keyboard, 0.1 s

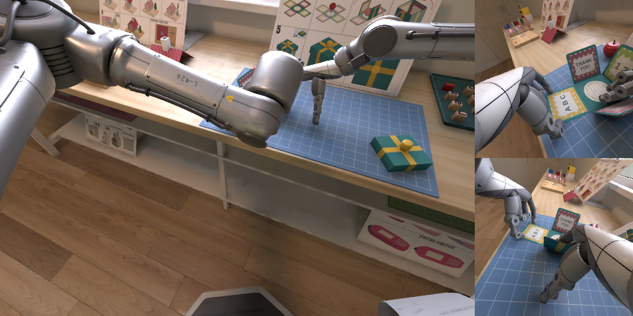R 154 372 467, -22 94 -26, -77 0 63, 104, tips 9 -10 133, 25 111 135, 6 113 135, -10 113 132. L 22 382 439, 21 94 26, 82 -2 -58, 40, tips 13 -13 128, 16 -91 129, 7 -47 75, -11 -43 66. Base. Head -5 51. Camera 396, 0 77 63, 100 0 0

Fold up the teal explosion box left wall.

L> r6 w1 k2 j2 x15 middle 0 0 -1 ring 0 -1 -1
